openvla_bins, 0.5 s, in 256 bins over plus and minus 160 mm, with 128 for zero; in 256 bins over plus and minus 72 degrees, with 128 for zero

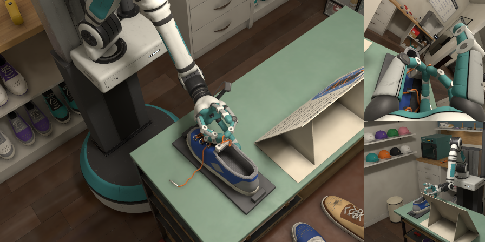R 123 51 1135, 37 76 -53, -89 45 3, 3, tips 0 -8 133, 89 -29 145, 9 6 133, -2 9 134, -89 -29 145. Base. Camera 1114, -8 -58 -81

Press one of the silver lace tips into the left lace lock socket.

129 131 133 128 128 128 0 128 128 128 128 128 128 128 128 128 128 128 128 128 128 128 128 128 128
